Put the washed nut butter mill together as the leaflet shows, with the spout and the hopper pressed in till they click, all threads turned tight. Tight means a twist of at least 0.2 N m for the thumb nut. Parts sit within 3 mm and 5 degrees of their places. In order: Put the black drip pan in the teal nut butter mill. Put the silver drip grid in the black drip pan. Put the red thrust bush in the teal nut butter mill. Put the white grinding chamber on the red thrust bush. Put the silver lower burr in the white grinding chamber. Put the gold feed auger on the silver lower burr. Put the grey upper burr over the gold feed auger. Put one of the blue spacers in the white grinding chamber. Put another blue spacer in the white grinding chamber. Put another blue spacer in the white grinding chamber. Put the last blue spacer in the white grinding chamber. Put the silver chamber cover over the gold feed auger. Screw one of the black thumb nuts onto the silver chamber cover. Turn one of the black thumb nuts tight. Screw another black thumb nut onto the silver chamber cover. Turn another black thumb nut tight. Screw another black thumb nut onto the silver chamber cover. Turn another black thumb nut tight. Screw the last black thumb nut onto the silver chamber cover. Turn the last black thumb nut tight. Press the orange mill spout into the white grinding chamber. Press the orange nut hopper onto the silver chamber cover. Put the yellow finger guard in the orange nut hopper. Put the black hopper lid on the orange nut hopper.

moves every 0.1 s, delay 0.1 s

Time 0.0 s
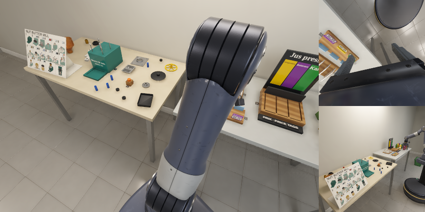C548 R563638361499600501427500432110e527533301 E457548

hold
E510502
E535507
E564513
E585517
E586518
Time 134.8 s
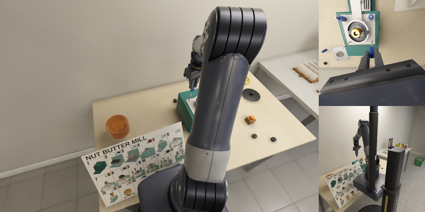C553 R543647387500600500416500446016e536540316 E483553

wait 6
R501500499
hold
hold
hold
R500504499
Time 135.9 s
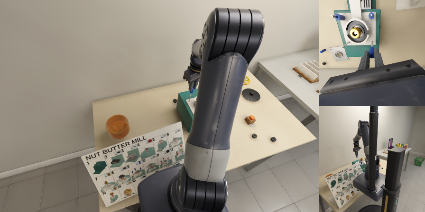C553 R544650387500600501416500446016e536542318 E483553

R499509499
R499510500500500501500
R500509500
R500508499
R500508499
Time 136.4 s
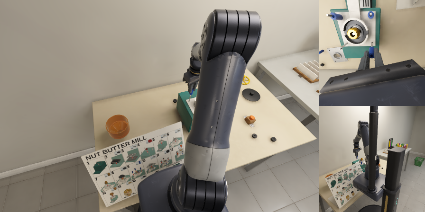C553 R543654387499600501416499446016e537543320 E483553

R500508500
R500507500
R500504499
hold
hold
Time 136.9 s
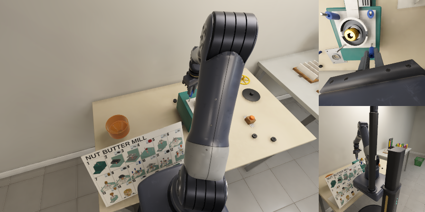C553 R543658387499600501416499446016e537545322 E483553

hold
R500506499
R500513499
R500515500
R500515500
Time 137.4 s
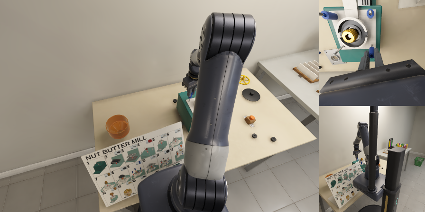C553 R543661387499600501416500446016e537546324 E483553

R500515499
R500514499
R500511499
R500506499
R500502499
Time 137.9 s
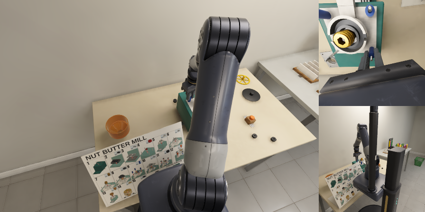C553 R543669387499600501416500446016e537549328 E483553

hold
hold
R500500499500500500512
hold
R500500500
hold
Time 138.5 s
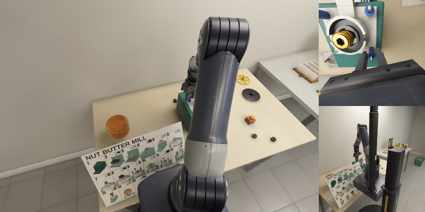C553 R543669387499600501416500446028e537550328 E483553

hold
hold
R501489499
R501478499
R500469499
R500467499
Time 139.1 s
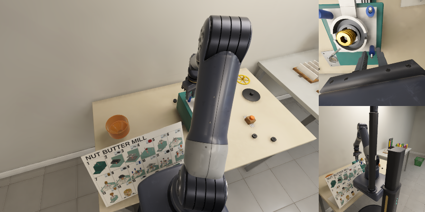C553 R543665387499600501416500446028e537548326 E483553

R500473499
R501481500
R500490500
hold
R500500499
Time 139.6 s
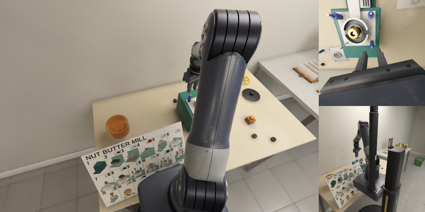C553 R543652387499600501416500446028e536543320 E483553

hold
hold
B500495500
B500485500
B500474500
B500465500
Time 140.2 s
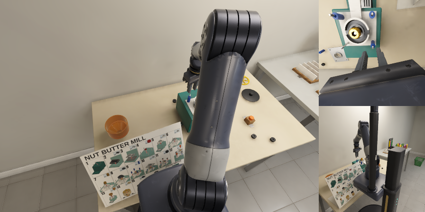C553 R544652387499600501416500446028e537543320 E483553

B500457500
B500449500
B500443500
B500438500
B500434500
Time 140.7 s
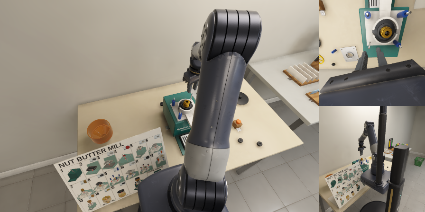C553 R543652387499600501416500446028e537543320 E483553

B500433500
B500432500
B500434500
B500437500
B500443500
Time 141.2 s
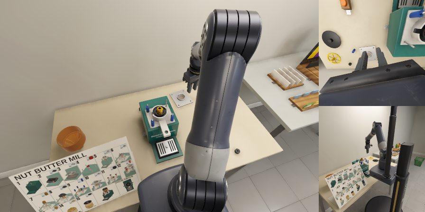C553 R543653387499600501416500446028e536543320 E483553

B500449500
B500457500
B500466500
B500475500
B500485500
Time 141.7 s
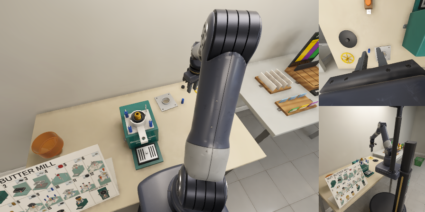C553 R543653387499600501416499446028e536543320 E483553

B502495500
B512500500
B528501500
B540500501
B544500500
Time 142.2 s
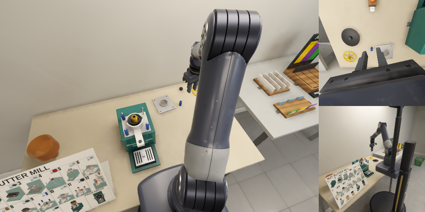C553 R543652388499600501416500446028e536543321 E483553

B537500500
B523500500
hold
hold
hold
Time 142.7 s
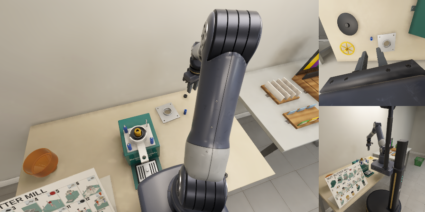C553 R543653386499600500416500446028e537542319 E483553

hold
hold
hold
hold
R500514501500506500505
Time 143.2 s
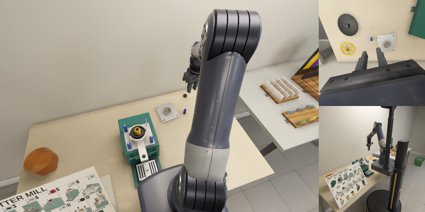C553 R543653387499600501416500446028e536543320 E483553

R499530504500512500500
R499541506500516500500
R499544506500517500500
R499547506500517500500
R498547506501517499500
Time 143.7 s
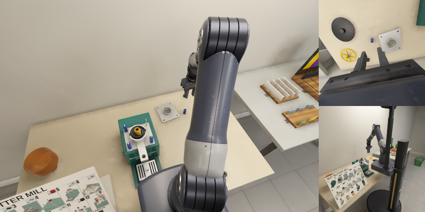C553 R543669390499600500406499466033e537551330 E483553

R498547506501517499500
R499546505500516500500
R500538503500511500500
R500527501500506500500
R500513500
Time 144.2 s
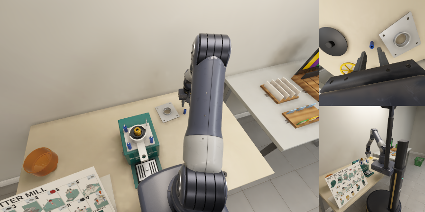C553 R542694393500600500400500494033e538567343 E483553

R500503499
hold
R500499499
R500502500
R500512500501500500500
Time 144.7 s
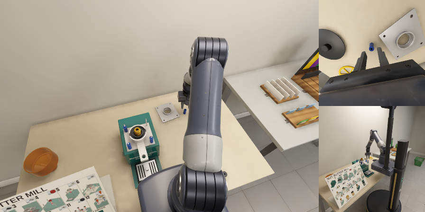C553 R542698393500600500400500496033e538570345 E483553

R501522499501500501500
R501522499
R500515499
R500509499
R500504500
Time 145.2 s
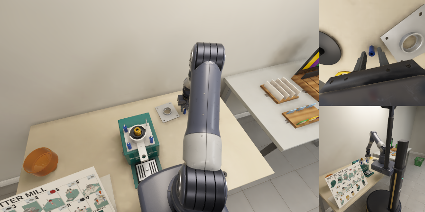C553 R542707393499600500400499496033e539576348 E483553

hold
hold
R500499498500500500480
hold
hold
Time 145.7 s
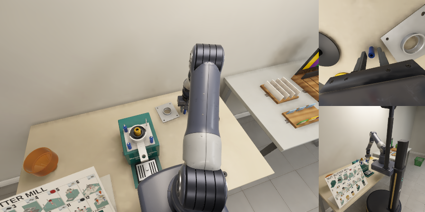C553 R542708393499600501400499496030e539577349 E483553

hold
hold
hold
R500499500500500500495
hold
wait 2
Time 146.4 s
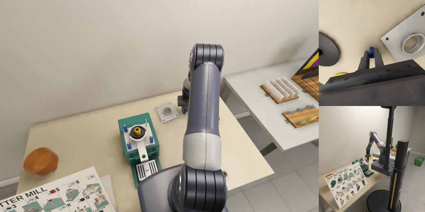C553 R542708393499600500400499496016e539577349 E483553

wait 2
R498485497
R494470495
R486462489
R478462481
R473462477
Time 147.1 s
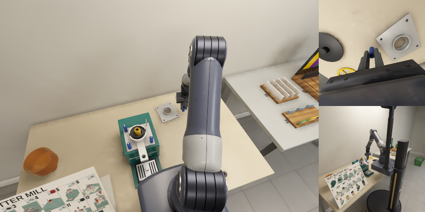C553 R538696390499600501400499496016e536568344 E483553

R471463476
R470466476
R469466475
R469468475
R469468475
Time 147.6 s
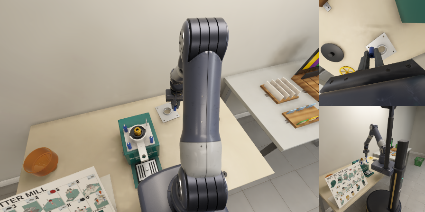C553 R521676377499600501400500496016e527550329 E483553

R469468475
R469468474
R469469474
R468469474
R468470474
